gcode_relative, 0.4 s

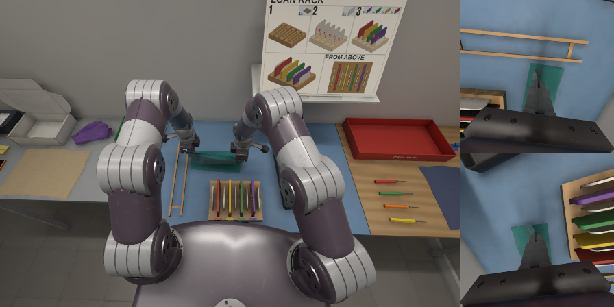R 482 -4 911, 11 1 -99, -99 0 -11, 2. L 491 217 909, 3 0 -100, 100 0 3, 2. Base. Head 5 57. Camera 13 7 1678, 54 4 -84, 8 -100 0

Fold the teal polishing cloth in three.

T1 G91 G1 X-16.5 Y0.8 Z-12.9 A0.0 B4.6 C0.2 S0.0
T2 G91 G1 X-16.6 Y0.2 Z-13.9 A0.0 B0.9 C0.0 S0.7
